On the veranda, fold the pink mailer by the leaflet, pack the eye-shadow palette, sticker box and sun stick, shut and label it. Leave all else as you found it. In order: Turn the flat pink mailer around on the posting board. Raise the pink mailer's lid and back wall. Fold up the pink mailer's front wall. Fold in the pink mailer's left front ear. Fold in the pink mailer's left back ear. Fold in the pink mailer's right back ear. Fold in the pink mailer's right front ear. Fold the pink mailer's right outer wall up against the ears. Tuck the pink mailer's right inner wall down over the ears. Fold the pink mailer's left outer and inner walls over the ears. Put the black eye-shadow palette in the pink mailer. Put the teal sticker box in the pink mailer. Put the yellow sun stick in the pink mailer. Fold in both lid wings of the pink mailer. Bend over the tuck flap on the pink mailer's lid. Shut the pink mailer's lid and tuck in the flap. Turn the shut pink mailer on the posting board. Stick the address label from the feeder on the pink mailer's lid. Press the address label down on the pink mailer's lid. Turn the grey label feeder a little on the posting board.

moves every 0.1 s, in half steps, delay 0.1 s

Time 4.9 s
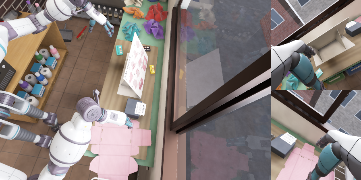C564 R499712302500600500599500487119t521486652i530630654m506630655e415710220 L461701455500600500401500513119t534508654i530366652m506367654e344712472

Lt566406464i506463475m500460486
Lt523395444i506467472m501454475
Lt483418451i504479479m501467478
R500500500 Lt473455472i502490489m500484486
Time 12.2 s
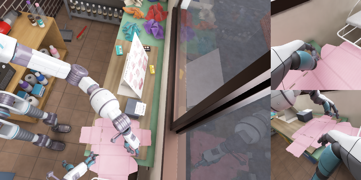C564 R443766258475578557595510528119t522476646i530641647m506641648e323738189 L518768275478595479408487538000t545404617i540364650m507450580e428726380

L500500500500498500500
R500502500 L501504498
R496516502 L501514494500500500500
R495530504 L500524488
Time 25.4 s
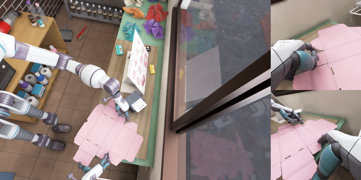C564 R464774256475578557595510528119t522476646i530640647m506641648e342741195 L501775335480595478408489537000t544404617i540364650m507450580e393743417

R505498512 L497500494
R506496517 L494498490i499501500
R507494520 L493498489
R504496516 L489498487
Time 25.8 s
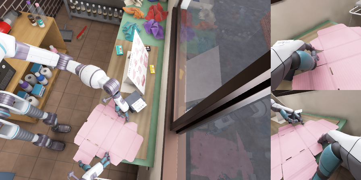C564 R465773258475578557595510528119t522476646i530640647m506641648e343742196 L500775334479595479408488537000t544404617i539363650m507450580e394743416

L489500487i500502500
L486500492
R501498503 L486502501i501501500
R501498505 L481502512i501501501
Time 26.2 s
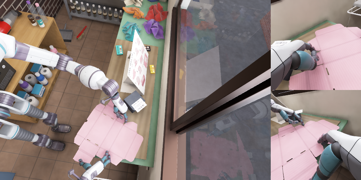C564 R466772260475578557596510528119t522476646i530640647m506641648e344742197 L497775332478595479408487537000t544404617i539365649m507450580e393744416

R501500510 L473502521
R500500512 L466502526
R499502513 L463502527i500501500
R500502516m501501501 L462502524
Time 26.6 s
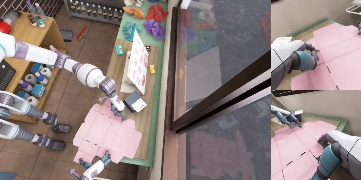C564 R466772261476578557596509527119t522476646i530640647m505640648e344742197 L491775336478595479408487537000t544404617i540365650m507450580e387744422

R500504519 L465502524
R499504521m503502501 L471502522i500499500
R498506520m503504501 L476502516
R498504515m504504500 L486496515
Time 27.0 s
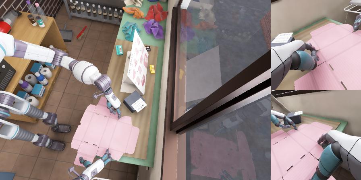C564 R466771263478579557596508525119t522476646i530640647m503639648e344743198 L484775340478595479408487537000t544404617i541363649m507450580e381744427

R498496511m505505500 L497486512
R500482504 L505476512
R501468498m503502500 L507466509
R516464484500500500500m499499500 L492470498500502496500
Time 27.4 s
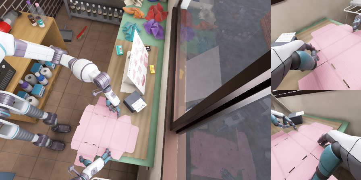C564 R466767264476579557596509527119t522476646i530640647m508643649e345742197 L484770343478595479408487537000t544404617i540364650m507450580e382742429

R537480477502510497500m498498500 L466486475501504487500
R561490471502516492500 L438502456502506480500
R578490467503520490500 L423502445503506476500
R588484461503522488500 L417498439502506473500
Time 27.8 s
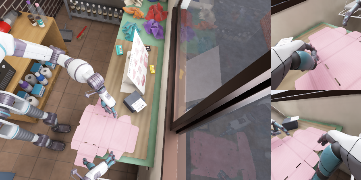C564 R478764258485578560598504518119t522476646i530640647m506641648e350742198 L474769336490598481409498540000t544404617i540364650m507450580e373745430

R588486457502524489500 L416500438502506473500
R588486457502524489500 L416504438502508473500
R588486457503524488500 L417508439503508472500
R587490463503524488500 L428518446503508472500
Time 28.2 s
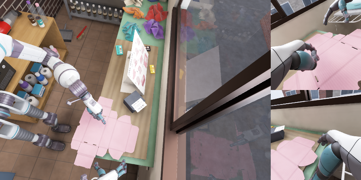C564 R497761249501577563600497502119t522476646i530640647m506641648e359741202 L458769323509598483412516545000t544404617i540364650m507450580e357751428

R588494466502526485500 L443526459502506473500
R579504480502528485500 L462534473502506478500
R562514493501526487500 L477542484501506479500
R543522509502524489500 L488538493500504484500
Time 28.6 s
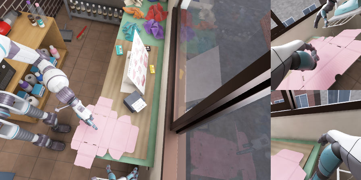C564 R513760244519575563598488485119t522476646i530640647m506641648e365743208 L450775317525595483418530549000t544404617i540364650m507450580e343753426

R529530522502522489500e492534556 L492522498
R515528523501516491500
R505516515
R502504504499504497500
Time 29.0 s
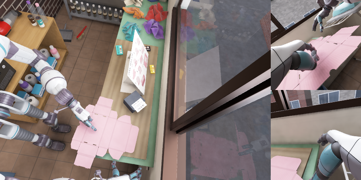C564 R518765247529573561595483474119t522476646i530640647m506641648e364748216 L449778317528594483420533550000t544404617i540364650m507450580e340753426

hold
hold
hold
hold
R497502501
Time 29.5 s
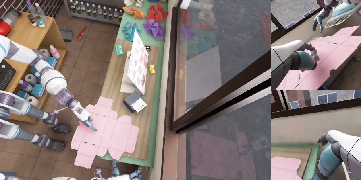C564 R518765247530573561595483474119t522476646i530640647m506641648e364748217 L449778317528595483420533550000t544404617i540364650m507450580e340753426

hold
hold
hold
R501510498 L504512498500502500500
R500518496500502500500 L505522496500504500500
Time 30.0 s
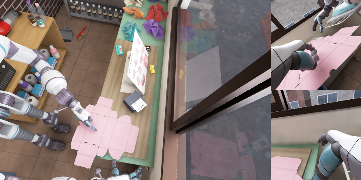C564 R518765247530573561595483474119t522476646i530640647m506641648e363748217 L449778317528595483420533550000t544404617i540364650m507450580e340753426

R500524496 L504524498
R499522497500502500500 L503518499
R500522500 L502518501495500492500
R501522503 L500520500491500483500
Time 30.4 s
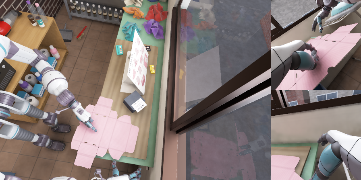C564 R518770247531573561595483472119t522476646i530640647m506641648e362749218 L450782316528594482421533551000t544404617i540364650m507450580e339753426

R501514503 L500518500491500476500
L503514499494500471500
L504514500495498469500
R502500501 L505514499496498467500t501502501i499502501
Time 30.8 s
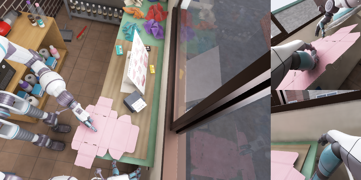C564 R518772247531573560595483472119t522476646i530640647m506641648e362750218 L450784316544587476428550549000t544403616i541363649m507450580e326754423

R504500514500502500500 L505512499496498467500
R507500527503504499500 L505512499497500470500
R508502537503506499500 L504510500500500481500
R510502538503506499500 L503508502
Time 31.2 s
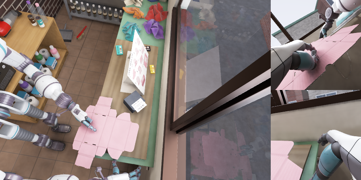C564 R519772251532573561594483470119t522476646i530640647m506641648e363751222 L451786315561575473441565547000t544403616i540364650m507450580e315756414

R510502546503506499500 Lt500503503i499502500
R510502550504506500500
R510502554504508500500
R509508559503508499500 Lt500503503
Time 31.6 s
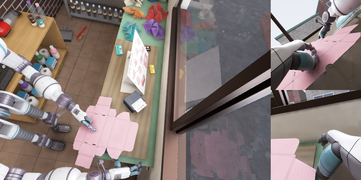C564 R521771258534571561593484467119t513476645i530640647m506641649e364753229 L452785315562574473442566547000t544404616i540364649m507450580e314756413

R506506552504508498500t513500502 L502504501502498513500i500502501
R504500544t521500503 L503500502505498524500i501503501
R504488525t514500501 L503496502505500531500i502503501
R499472509t508500500 L503496502507500532500t500502502
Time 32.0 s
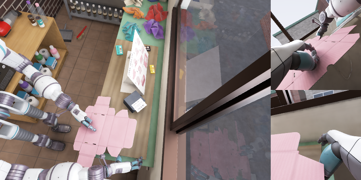C564 R521770266534570562593486465119t524476646i530640647m506641648e365755235 L451785316555579474435560547000t544405617i540363649m507450580e321755419

R495478501t504500500 L500498500507500532500t500500501i500504502
R496480500t500500499 L498498499508500533500t500498499
R499486502t498500500 L499500502511500532500
R501492503499500502500t497499499 L500500500514500531500
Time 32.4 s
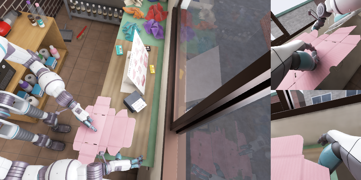C564 R521765267537570561592484463119t528477646i530640647m506641648e364755236 L450783316539589477425545549000t545405618i540362649m507450580e333753426

R494478510500490504500t496499500 L500504500513500522500
R486454515500480507500t496499499 L501508498509500512500i500507503
R475444518501476510500
R468448523501476510500t498499499 Li500507503
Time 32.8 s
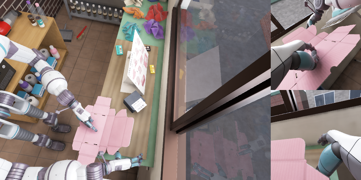C564 R518759269529571565595487472119t522476646i530640647m506641649e367752230 L450783316530593481421536550000t544404618i540362649m507450580e338753426

R461458526500476512500 Li500507503
R456470527500474512500t501498500 Li500508503
R451490527503476511500
R448510525501478510500
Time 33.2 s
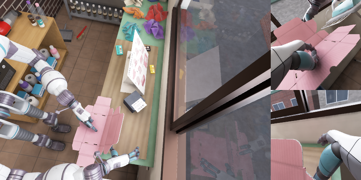C564 R509752275513572568599493489119t520476646i530640647m506641649e368749223 L450783316530593480421536550000t544404618i540362649m507450580e338753426

R447524527501478510500 Li500508503
R450528526499480509500t502498499 Li500508503
R451540520500488507500
R451544513t501497499
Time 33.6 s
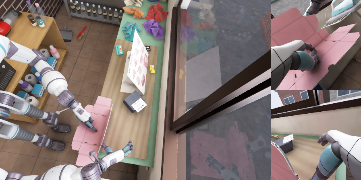C564 R498756281498572569600500503119t522477646i530640647m506641649e364750221 L450783316529594481421535550000t544404618i540363650m507450580e339753426

R448544509 Li500508502
R447538511
R446538512t499497499
R453534512t498497498
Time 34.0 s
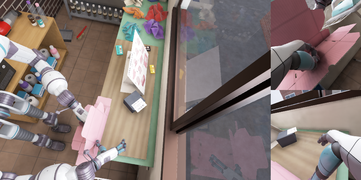C564 R487765283497572569600501504119t524476646i530640647m506641648e353753220 L450783316529594481421535550000t544404618i540364649m507450580e339753426

R491512504t498497498
R533490496 L500508500
R561486487500504496500t499496498
R570492481501508494500e544494517
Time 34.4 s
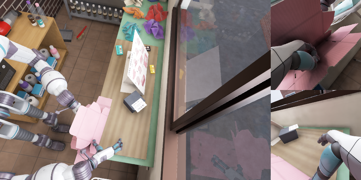C564 R488765283496572569600501504119t523474645i530640647m506641649e356753221 L449783316530594481421535550000t544404618i540365650m507450580e339753426

R558506472500514493500e523502520
R548510461500518493500t499500500 L500506500
R528510445501520491500t499501500 L500490500
R512506433500518493500t501502501 L498472503504502505500e528490516
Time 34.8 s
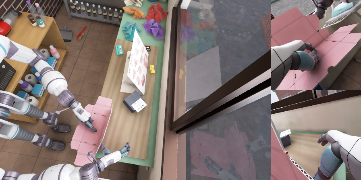C564 R499766276506572569600497495119t523473644i530640647m506641648e358753223 L449783316529594481421535551000t544404618i541366650m507450580e339753426

R497502426499512495500t500502501 L485466517500516504500
R494494427t499501501 L467472536495528504500i500496499
R491496429 L449486558496534500500i500494498
R489492433500502500500 L435496571496534495500i500494498
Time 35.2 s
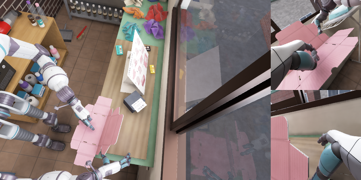C564 R499766261513572569599494488119t522475646i530640647m506641648e354751217 L445777321525594477427534560000t544404617i540368651m507450580e345741445

R481474442 L425506576499530486500
R472456458500500500500 L423516575503522479500
R464444474498492492500 L425522567507516472500
R463446485498484485500 L432524555512510468500
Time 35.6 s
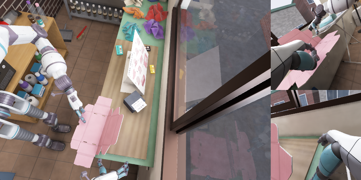C564 R495759251514572568599493488119t522475646i530640647m506641649e349749209 L431778336531591473445541572000t544404617i540364650m507450580e335721465

R465454493495476481500 L443524541515504467500
R466460498493472477500 L455522529516500470500
R466462503491472476500 L472514516512498479500
R464464506491472476500
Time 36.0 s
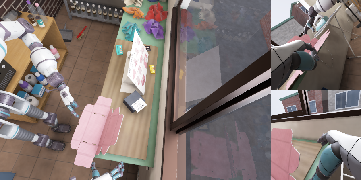C564 R487750250514573567597477505119t522475646i530640647m506641648e344746203 L421782344550584480457545578000t544404617i540364649m507450580e314721462

R462464513488472477500 L500500500501500498500
R459464518487472478500e489492484
R458466524486472480500
R456468527483472481500
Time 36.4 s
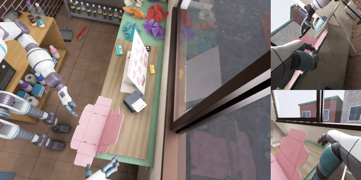C564 R479742252514577562589463526119t522475646i530640647m506641648e341744199 L421782345552583481457545579000t544404617i540364649m507450580e313721462

R454472531481472482500
R455478534479472485500
R459484538479472488500
R462488540478472490500
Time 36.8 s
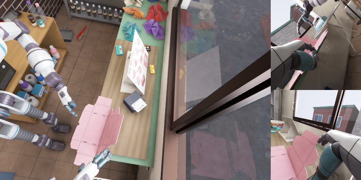C564 R470737259513584553577458548119t522475646i530640647m506641649e341741194 L421782345552583481457545579000t544404617i540364649m507450580e313721462

R465498544476472493500
R467504543473474495500
R475516543473474498500
R481524544472474500500
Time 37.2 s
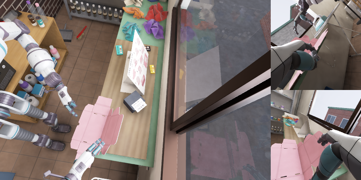C564 R463737266509591540565464566119t522475646i530640647m506641649e344738191 L421782345552583481457545579000t544404617i540364649m507450580e313721462

R491538543473474503500
R497546540474474505500
R505558538473474510500
R512566535474476513500
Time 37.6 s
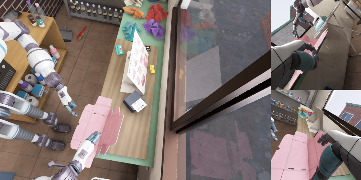C564 R460746275500598521550482585119t522475646i530640647m506641649e358735192 L421782345552583481457545579000t544404617i540364649m507450580e313721462

R521574531476476514500
R522574525478478513500
R517548515486486508500
R507518504495496504500
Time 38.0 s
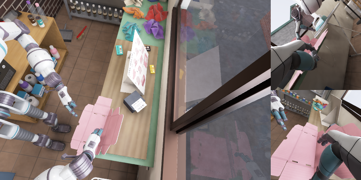C564 R464761280489599503536501593119t522475646i530640647m506641649e371734199 L421782345552583481457545579000t544404617i540364649m507450580e313721462

hold
hold
hold
hold
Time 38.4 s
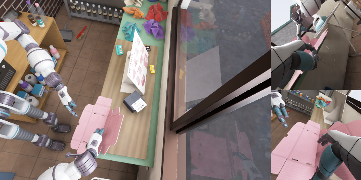C564 R464761280488599502535502593119t522475646i530640647m506641648e371734199 L421782344552583481457545579000t544404617i540364649m507450580e313721462

R509522505495496504500
R514540508491492507500
R512532507494492506500
R505510503496496502500
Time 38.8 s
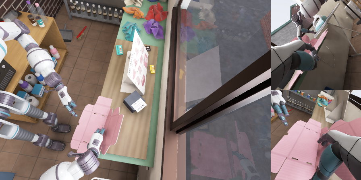C564 R466766281485599499532506595119t522475646i530640647m506641649e375734202 L421782345552583481457545579000t544404617i540364649m507450580e313721462

hold
R498500499
hold
hold
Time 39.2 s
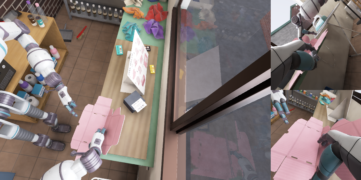C564 R466767281484599497531507595119t522475646i530640647m506641648e375734202 L421782345552583481457545579000t544404617i540364649m507450580e313721462

Rt506504502i500502499
Rt541530506i502510495m500508499
Rt571569493i504520488m500520495
Rt567602467i507530477m500538486
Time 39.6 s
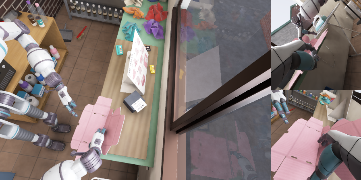C564 R466767281484599497531507595119t549492651i531647644m506646648e375734202 L421782345552583481457545579000t544404617i540364649m507450580e313721462

Rt521613446i506524480m500536482
Rt484584454m500521485
Rt472544476i501506493m500510490
Rt485512497i500501499m500503497
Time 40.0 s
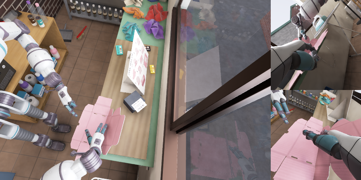C564 R466767281484599497531507595043t589617596i538675622m506686630e375734202 L421782345552583481457545579000t544404617i540364649m507450580e313721462

Rt494496508i501491509m500477518
Rt489487517i502479519m501405526
Rt478481519i503473521m501369480
Rt469481514i502472518m501400432
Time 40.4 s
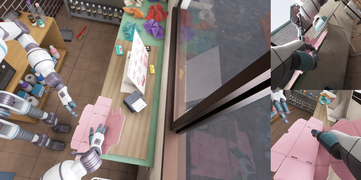C564 R466767281484599497531507595006t572614608i539661635m507620656e375734202 L421782345552583481457545579000t544404617i540364649m507450580e313721462

Rt477486508m501459436
Rt488496498i500489505
Rt497497499m500500492
Rt500497500m500501494
